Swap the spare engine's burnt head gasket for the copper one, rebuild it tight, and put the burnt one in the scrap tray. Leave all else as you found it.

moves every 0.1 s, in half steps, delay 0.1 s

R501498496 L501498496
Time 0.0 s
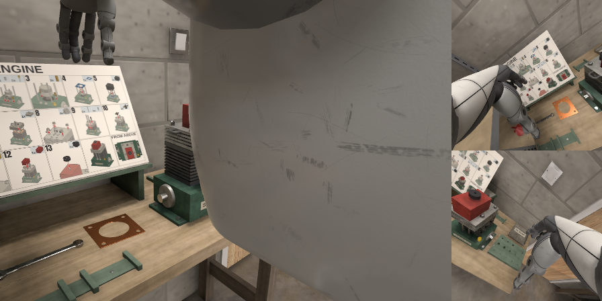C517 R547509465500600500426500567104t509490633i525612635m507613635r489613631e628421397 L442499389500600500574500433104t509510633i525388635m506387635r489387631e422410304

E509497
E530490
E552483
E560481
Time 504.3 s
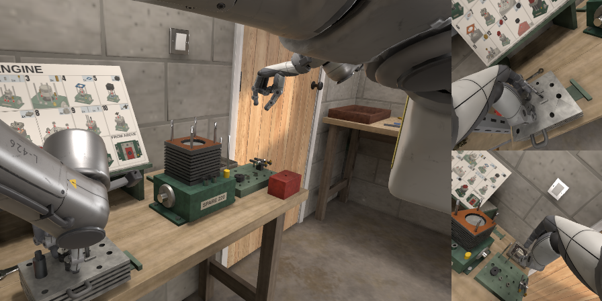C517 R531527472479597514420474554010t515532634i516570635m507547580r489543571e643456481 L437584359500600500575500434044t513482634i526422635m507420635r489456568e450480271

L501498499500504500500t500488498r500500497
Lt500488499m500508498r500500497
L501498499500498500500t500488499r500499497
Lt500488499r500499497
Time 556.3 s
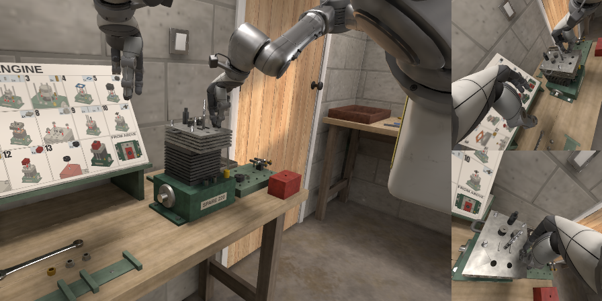C517 R498539451499600499463501593001t517538634i517563634m507549569r489546561e579459475 L455515400500600500519500402066t512490634i526408635m507408635r489456571e459432292

R499498499503568497500t500504499i500498500
R500498500501522499500t500499500i500501500m500500501r500500501
R501498501501466499500
R504498502501424499500t500499500e550496530
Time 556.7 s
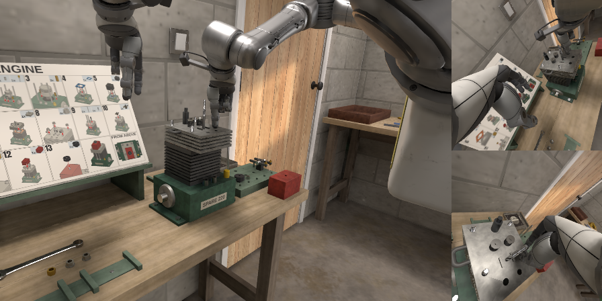C517 R497539451499600500510500599003t516537634i517564634m507549568r489547560e567458468 L454515400500600500519500402066t512490634i526408635m507408635r489456571e459432292

R506498500500402500500i500501500
R506500500500394500500e586502545
R506500500500394500500
R506498500499394501500e594508538
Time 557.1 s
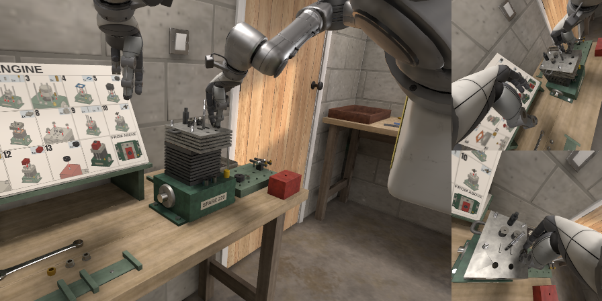C517 R497539451501600500449500586005t516536634i518565634m507549569r489547561e581457475 L455514400500600500519500402066t512490634i526408635m507408635r489456571e459432292

R504500502497394503500i500499500
R503500500497394503500e570494519
R503500500499400501500
R504500499499408501500i500498500
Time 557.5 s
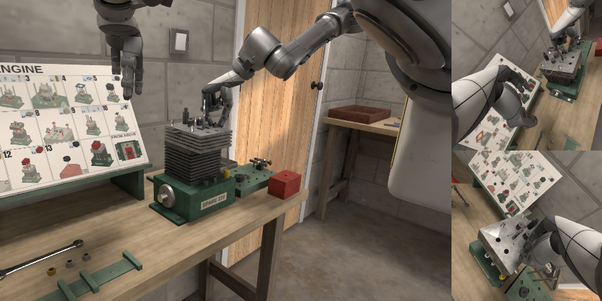C517 R497539451501600501404501526004t516537634i517565634m507549569r489547561e597457481 L455515400500600500519500402066t512490634i526408635m507408635r489456571e459432292

R503498500497428503500t500501500i499501500m499498511r500497510e488440476
R501498501t500506498i500496499m499498509r500497508
R501498501499494501500t501510497i501492498m500500502r500499502
R503498500500498500500t500508498i501494499m500500497
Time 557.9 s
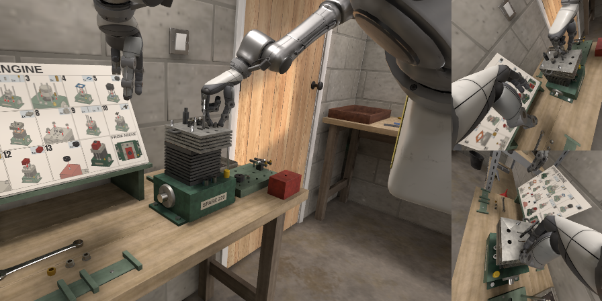C517 R497539451500600500403500477002t516537634i517566634m507547577r489544569e598447478 L455515400500600500519500402066t512490634i526408635m507408635r489456571e459432292

Rt500504499i500498499m500500497r500500497
R501498499500502500500t500502500i500499500m500500497r500500497
R503500497500520500500r500501498e509536516
R503502497500558500500t500503499i500498499
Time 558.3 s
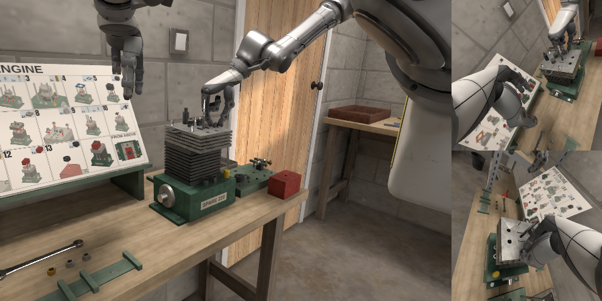C517 R498539451500600500403500477002t517538634i517565635m507547573r489544565e598447478 L455515400500600500519500402066t512490634i526408635m507408635r489456571e459432292

R503500500500592500500t500505499i500496499
R501500501500606503500t500506499i500495499
R500500500501606501500t500507498i501493498m500501499r500501499
R500498497500606500500t500508497i501493498m500501498r500501498e417508476
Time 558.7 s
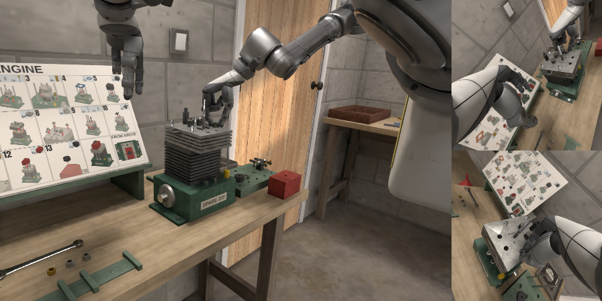C517 R498539451500600499405500533001t517538634i517565635m507547572r489545564e598459482 L455514400500600500519500402066t512490634i526408635m507408635r489456571e459432292

R499498496501606499500t500509497i501493498m500501497r500501497
R499498496503606500500t501511497i501493498e399496458
R500498497504604499500t501511497e401492451
R500498497503604497500t501511497m500500499e402488444
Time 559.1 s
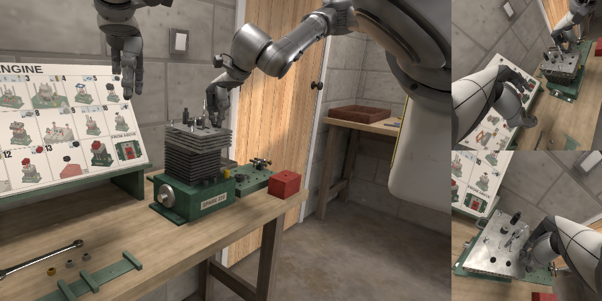C517 R498539451499600499455501589001t516538634i517563634m507548569r489546561e581460476 L455515400500600500519500402066t512490634i526408635m507408635r489456571e459432292

R499498499503588497500t501507498i501496499
R499498499501546499500t500501500i500499500m500500501
R501498501501496499500t500499500i500500499m500500501
R504498502501444499500t500499500i500500499e535492519
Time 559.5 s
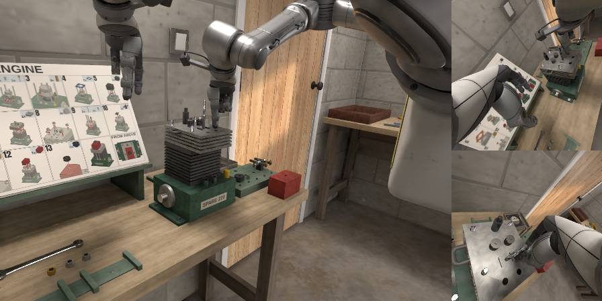C517 R497539451499600499511501599002t516538634i517564635m507548568r489546561e568459468 L455515400500600500519500402066t512490634i526408635m507408635r489456571e459432292

R504500502500410500500t500499500i500501500
R504500499500396500500t500499500e581502545
R506500500501394501500i500501500
R506500500500394503500e594508541
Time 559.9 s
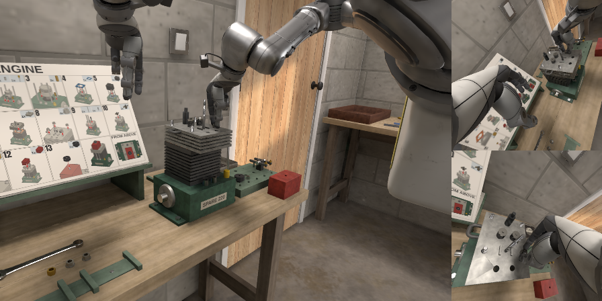C517 R497539451501600500457500590005t516536634i517565635m507548569r489546561e579458474 L455514400500600500519500402066t512490634i526408635m507408635r489456571e459432292

R506500500499394501500t500500499
R504500502499394501500
R503498500497396503500i500499500e556486510
R503498500496404501500
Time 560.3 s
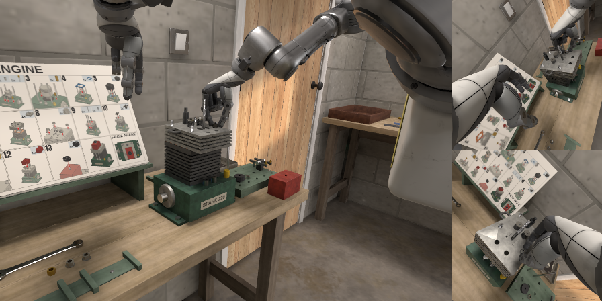C517 R498539451501600501406501535005t516536633i517566634m507548569r489546561e596458481 L455515400500600500519500402066t512490634i526408635m507408635r489456571e459432292

R503500497497414500500i499502500m500499511r500497511e492428474
R501498499497448503500t500504499i500498499m500499509r500497509e480438473
R500498500498484504500t500509498i501493498m500500503r500499503
R501498501499498501500t500509498i501492498m500500497r500500497
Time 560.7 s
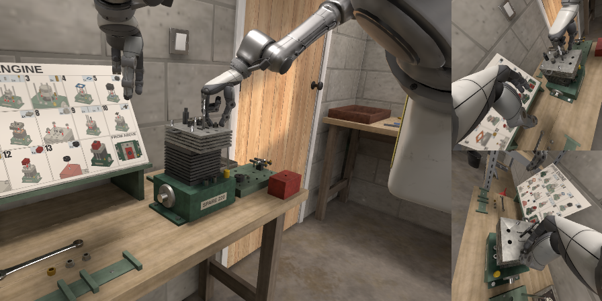C517 R498539451500600500402500478004t516536633i517567634m507547577r489543569e597447478 L455515400500600500519500402066t512490634i526408635m507408635r489456571e459432292

R503496500500496500500t500508498m500500497
Rt500505498i501496499m500500497r500500497
Rt499502500i500498500m500500497r500501497
Rt500501500i500500501m500500497
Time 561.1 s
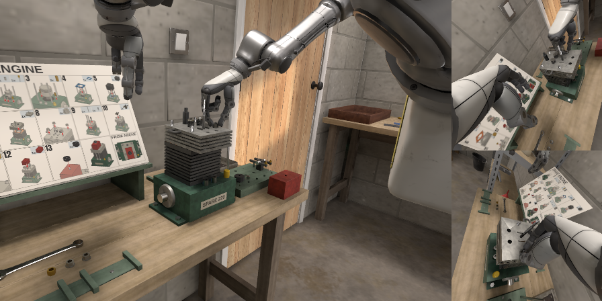C517 R497539451500600500403500476001t517538633i517565634m507547574r489543565e597445477 L455515400500600500519500402066t512490634i526408635m507408635r489456571e459432292

Rt500502500i500499500r500501499
Rt500504499i500497499
R503500500500502500500t500504499m499500500
R501500499500508500500t500504499
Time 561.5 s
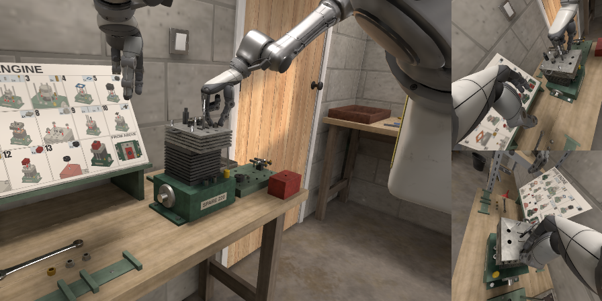C517 R497539451500600500403500476002t516538634i517565635m507547571r489545563e597445477 L455515400500600500519500402066t512490634i526408635m507408635r489456571e459432292

R504502496499540499500t500504499e518562527
R504502499500578500500t500504499
R503500503501600501500t500505499i500496499
R501498501501606501500t500505499i501494499m500500499
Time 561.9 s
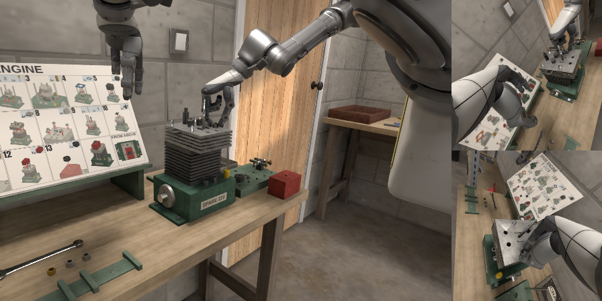C517 R498539451501600500400501504002t517538634i517565635m507548571r489545563e600455481 L455515400500600500519500402066t512490634i526408635m507408635r489456571e459432292

R500500497501606501500t500507498i501493498m500501498r500501499e430512484
R500500497501606501500t500508498i501493498r500501498
R500498497501606499500t501509497i501493498m500501498
R500498497501606499500t501510497r500501498e399496455
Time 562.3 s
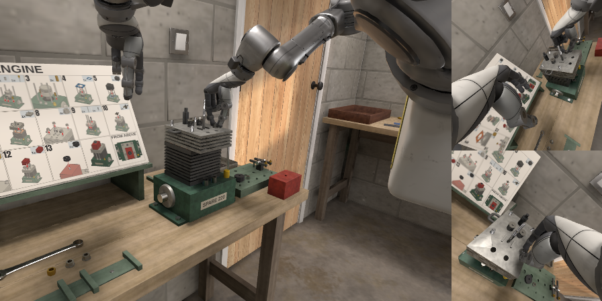C517 R498539451499600499431500573001t517538634i517563634m507548569r489546562e588460479 L455515400500600500519500402066t512490634i526408635m507408635r489456571e459432292

R500498497503604497500t501511497i501493498e398488445
R500498497503602497500t501510497i501494498e408486444
R500498497503568497500t500504499i500498499
R500498500503522497500t500499500i500501500r500499501
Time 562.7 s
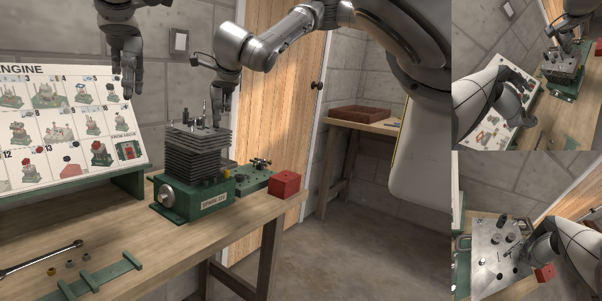C517 R498539451499600499500501600001t516538634i517563634m507549568r489547560e570458470 L455515400500600500519500402066t512490634i526408635m507408635r489456571e459432292

R501498501501466499500
R503498500500422500500t500499500
R506500500500400500500t500499500i500501500e575500542
R506500500500396500500
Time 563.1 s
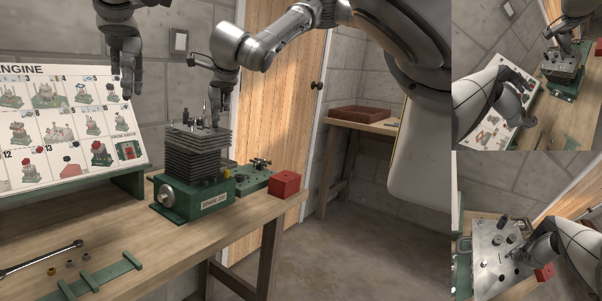C517 R497539451500600500484500599004t516536634i517564634m507549568r489546561e572457471 L455515400500600500519500402066t512490634i526408635m507408635r489456571e459432292

R504500499499394501500e592506542
R503500500499394501500
R504500502499394501500
R506500500499394501500i500499500e570494519
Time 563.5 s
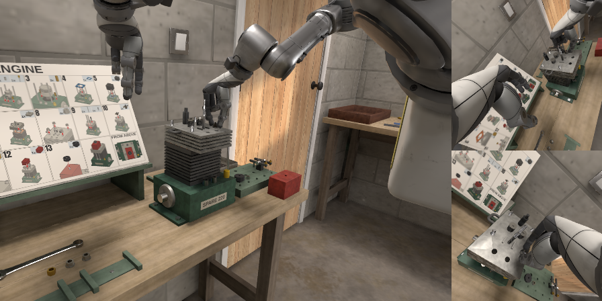C517 R497539451501600501420500561005t516536634i517565634m507549568r489546561e590457479 L455514400500600500519500402066t512490634i526408635m507408635r489456571e459432292

R506500500497400503500
R504500499497408503500t500499500
R503500500497428503500t500502500i499503500m500498512r500498510e484438474
R501498501t500504500
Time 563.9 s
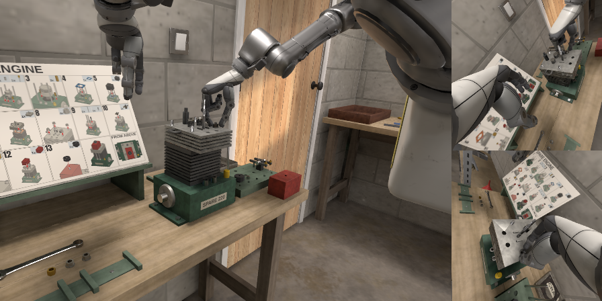C517 R498539451501600501400501493005t516536634i517566635m507549568r489546561e599452480 L455515400500600500519500402066t512490634i526408635m507408635r489456571e459432292

hold
R503500500500498500500t500499500i500501500
Rt500504499i500496500m500501500
R501498499500502500500t500508497i501492498m500500497r500500497
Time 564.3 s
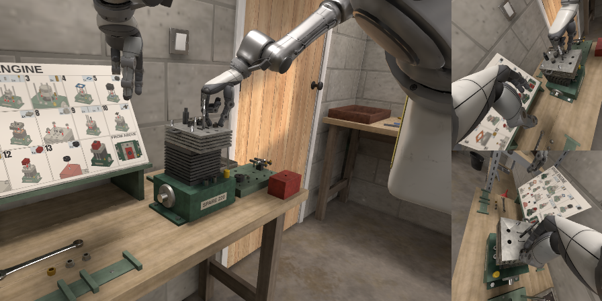C517 R498539451500600500403500477004t516538634i516569635m507547580r489544571e598447478 L455515400500600500519500402066t512490634i526408635m507408635r489456571e459432292

R502500496499520499500t501510497i502490497e511538517
R503502494499558499500t500508497i501494498m500500497r500500497
R503500497500590500500t501510497i501494498m500500497r500500497
R501498499501604501500t501510497i501493498m500500497r500500497
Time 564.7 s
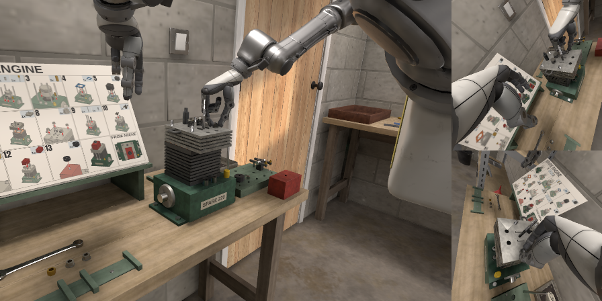C517 R498539451501600500400501495000t517539633i517565634m507547577r489544568e600453480 L455515400500600500519500402066t512490634i526408635m507408635r489456571e459432292

R499498499501606501500t501509497m500500497r500500497
R500498497501608501500t501509497m500500497r500501497e419510478
R500498497503606500500
R499498499503606500500t501511497m500500497r500501497e399496458
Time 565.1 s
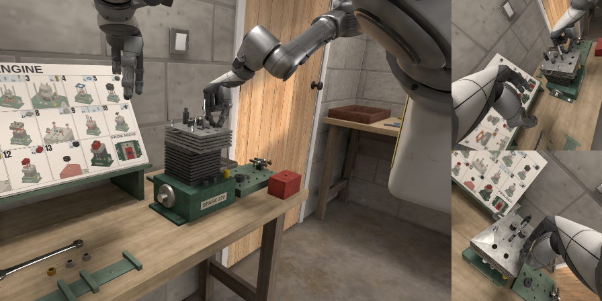C517 R498539451500600498424501566001t517539634i518565634m507547573r489544564e590460480 L455514400500600500519500402066t512490634i526408635m507408635r489456571e459432292

R499498499501606499500e400492449
R499498499503606497500t501511497i500495499m500501497r500501498e404488445
R499498499503588497500t501507498i500498500m500500499r500501500
R500498500503546497500t500501500i500499500m500500501r500500501
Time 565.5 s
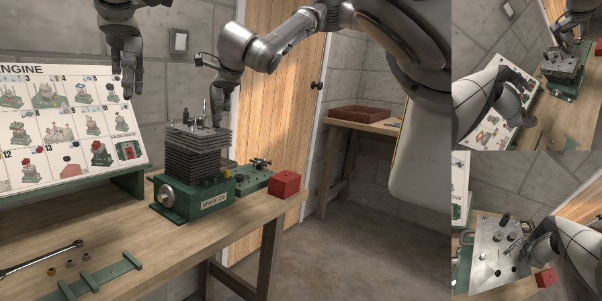C517 R498539451499600499491501600001t517538634i518563634m507548569r489545561e572459471 L455515400500600500519500402066t512490634i526408635m507408635r489456571e459432292

R504498502501496499500t500499500i500500499r500499501
R506498503501444499500e535494519
R504500502500410500500
R504500499501396501500e584498545
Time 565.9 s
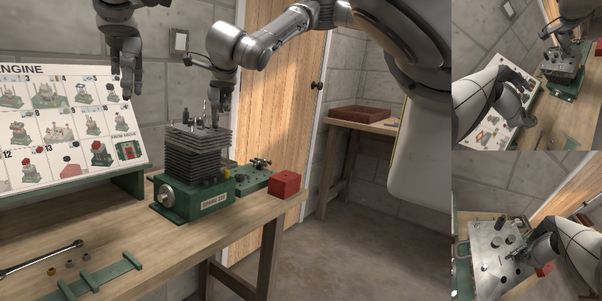C517 R497539451500600500493500600003t516536634i518564634m507548570r489545562e571458470 L455515400500600500519500402066t512490634i526408635m507408635r489456571e459432292

R506498500501394501500
R506498500499394501500
R503500500499394501500e591508535
R503500500499394501500
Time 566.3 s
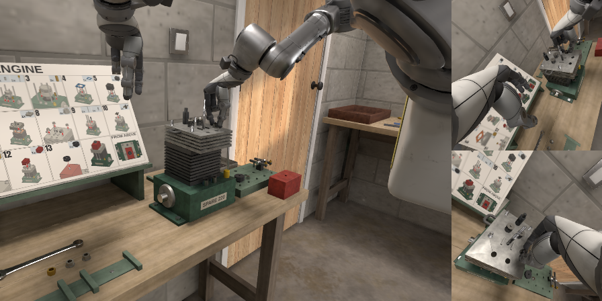C517 R497539451501600500427500568004t516536634i517565634m507548570r489545562e588458479 L455515400500600500519500402066t512490634i526408635m507408635r489456571e459432292

R504500502499396501500t500501499
R504500502497404503500i501499500e530466497
R503500500496414501500t500499500i499505501m500499510r500499508e491426473
R500498500497448503500t500503500i500500501m500499509r500499509
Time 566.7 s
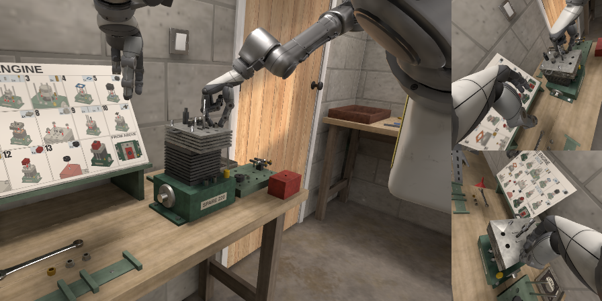C517 R498539451501600501400501500002t517538633i517566634m507548570r489545562e599454481 L455515400500600500519500402066t512490634i526408635m507408635r489456571e459432292

R500496500t500508498i500495499m500500503r500500504e489476488
Rt501511497i501492498m500500496r500500497e493492496
R503498500500498500500t501510497r500500497
Rt500506499i500496499m500500497r500500497
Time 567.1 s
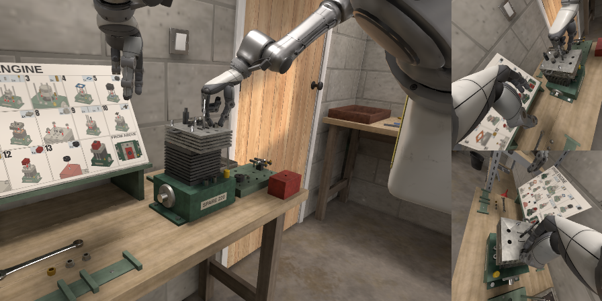C517 R498539451500600500403500477001t517539633i517566634m507547576r489544568e598446477 L455515400500600500519500402066t512490634i526408635m507408635r489456571e459432292

R501498499500506500500t500502500i500499500m500500497r500501497
R503500497500540500500e516562526
R501502499500578500500t500504499m500501498
R501500501500600503500t500506498i500496499
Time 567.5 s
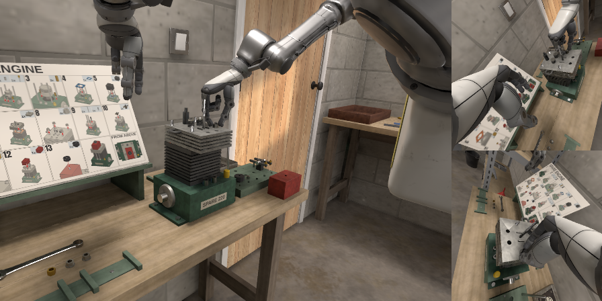C517 R498539450501600500401501487002t517538634i517566635m507546572r489545564e599450479 L455515400500600500519500402066t512490634i526408635m507408635r489456571e459432292

R500498500500606503500t500506498i500495499r500501499
R500498497501606501500t500507498i500495499m500501499e430512484
R500498497501606499500t500508498i501494498m500501498r500501498
R499498496501606499500t500510497i501493498e399496460
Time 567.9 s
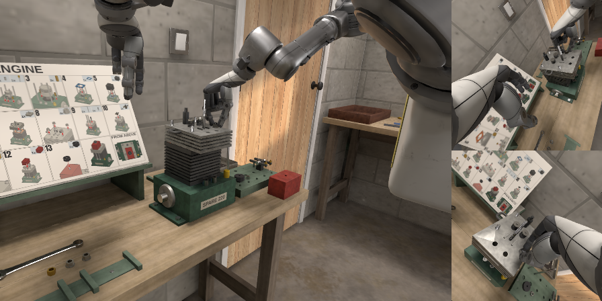C517 R498539451500600499419500558001t517539634i517565635m507548571r489546563e593460481 L455515400500600500519500402066t512490634i526408635m507408635r489456571e459432292

R497498497501606499500t501511496m500500498r500501498
R497498497503606497500t501511496e400490446
R497500497503602497500t501510497i501497499e407488442
R499498499503568497500t500504499i500499499
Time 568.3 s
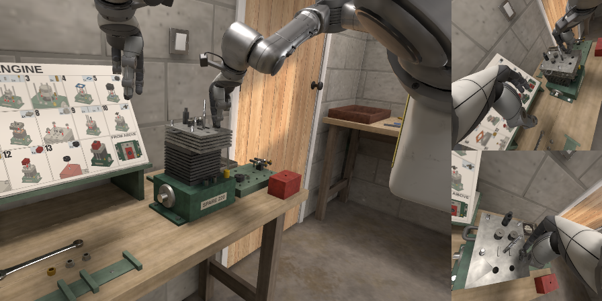C517 R498539451499600498482501598001t517538634i517563634m508548568r489547560e574459472 L455514400500600500519500402066t512490634i526408635m507408635r489456571e459432292

R501498499503522497500t500498501i500501500m500500501r500499501
R504498502501468499500
R504498502500426500500t500499500i500501500e550496530
R506498500501434501500t500497500m500500501
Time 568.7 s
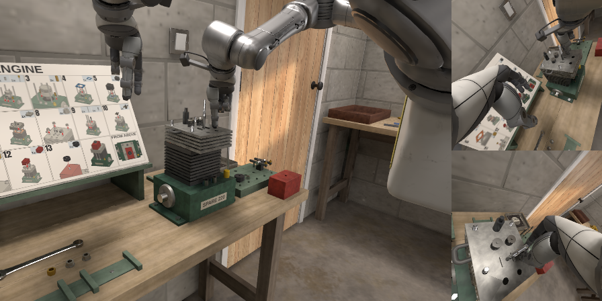C517 R497539451500600500501500600002t516538634i517564634m508548569r489546561e569458469 L455515400500600500519500402066t512490634i526408635m507408635r489456571e459432292

R506498500501470501500m500500502r500500501
R501500499500492500500t500498500i500499500
Rt500498500i500500501m500500502r500499504
Ri500502501m499500502r500499506
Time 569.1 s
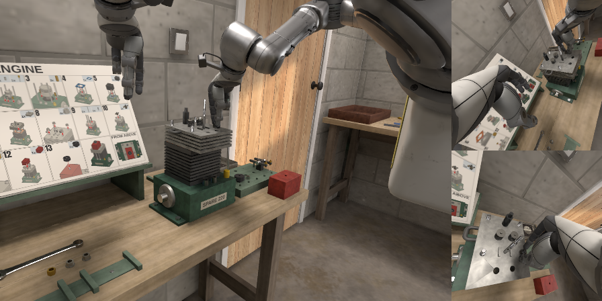C517 R497539451500600500472500596005t516535634i517565634m508548570r489546562e575457472 L455514400500600500519500402066t512490634i526408635m507408635r489456571e459432292

Rt500498500m499499506r500499505
Rm500498504
R506498500i499500500m500499503r500499501
Rm500500501
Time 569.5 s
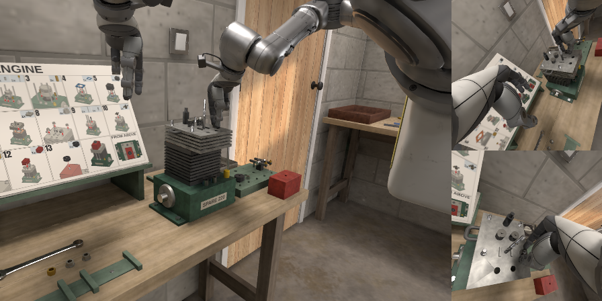C517 R497539451500600500472500596007t516533634i517567635m507547576r489544568e575457472 L455515400500600500519500402066t512490634i526408635m507408635r489456571e459432292

R504500502
Ri500501500m500500502r500500501
Rr500500502
Rm500500502
R503500500500484500500
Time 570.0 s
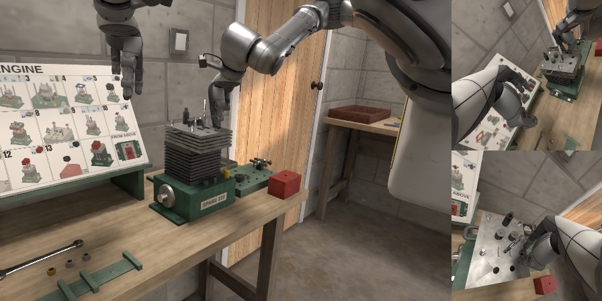C517 R498539451500600500472500596008t516533634i517567635m507546578r489544570e575457473 L455515400500600500519500402066t512490634i526408635m507408635r489456571e459432292

R501500499500446500500
R503500500500412500500e577504537
R507500502499398501500
R507500502499394501500e590506534
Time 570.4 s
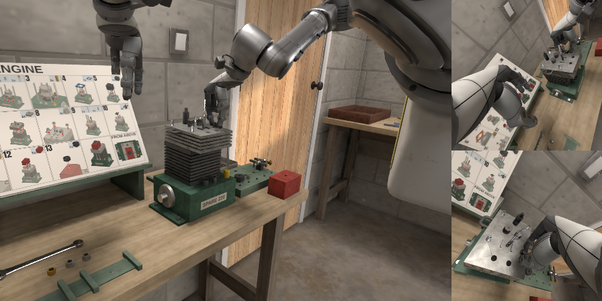C517 R497539451501600500433500575008t516533634i517568635m507547579r489544570e583457476 L455515400500600500519500402066t512490634i526408635m507408635r489456571e459432292

R506500500499394501500
R501500499499396501500
R501500499499404501500i500500501e526464495
R501500499496414501500t500502499i500499500m500500501r500500501
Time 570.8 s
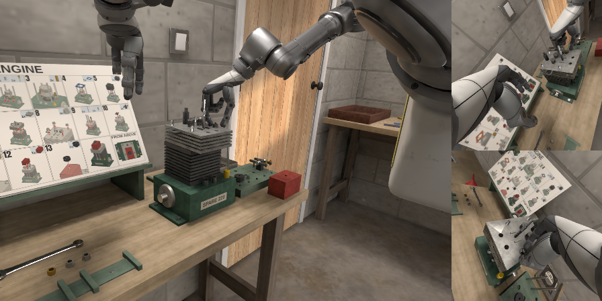C517 R498539451501600501400501509008t516533634i517567635m507547579r489544570e599456481 L455515400500600500519500402066t512490634i526408635m507408635r489456571e459432292

R501500501497448503500t501507499i501495499m500500499r500500499
R500500500t501511497i502491497m500500497r500500497
R503498500t501510497i502491497
R504498499500496500500t500508498i501492498m500500497r500500497
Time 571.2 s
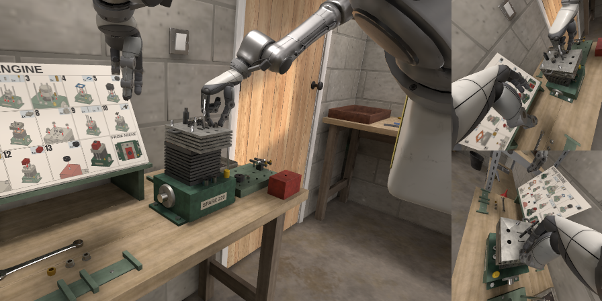C517 R497539451500600500403500478000t517539633i517564634m507547577r489544568e598448478 L455515400500600500519500402066t512490634i526408635m507408635r489456571e459432292

R504498499500498500500t500506499m500500497r500500497
R503498497500508500500t500506498m500500497r500500497
R504502496500540497500t500507498i501490497m500500497r500501497e514556523
R504502499499576499500t500507498m500500497r500501497
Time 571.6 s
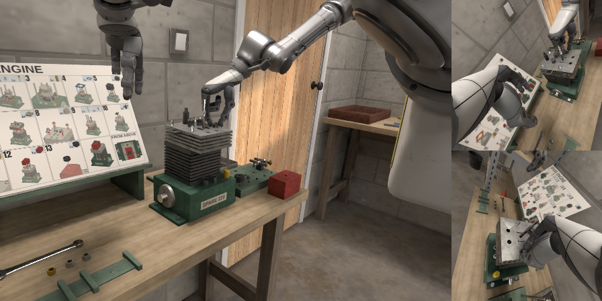C517 R498539451500600500402500482001t517539633i517565635m507547573r489544565e599448478 L455515400500600500519500402066t512490634i526408635m507408635r489456571e459432292

R504500502499600501500t500508498m500500497r500501497
R503500500501606501500t500507498i502490497m500500497e451536497
R501500499501606501500t500507498m500501497r500501498
R501500499503608500500t500507498e410502472
